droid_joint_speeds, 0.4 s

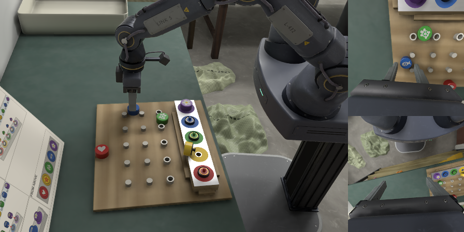R joints -14 6 28 107 -18 81 46, 312 -85 306, 0 0 -100, 0 100 0, 110. L joints -12 56 -9 74 -15 54 20, 580 145 52, 0 0 -100, -8 100 0, 44. Torso joints 527. Base. Camera 491 890 679, -4 -74 -67, -100 -2 7

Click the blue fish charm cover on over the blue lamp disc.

[0.00, 0.00, 0.00, 0.00, 0.00, 0.00, 0.00, 0.00, 0.04, 0.09, 0.01, 0.00, -0.02, -0.09, -0.06, 0.60, 0.000, 0.000, 0.000, 0.000]
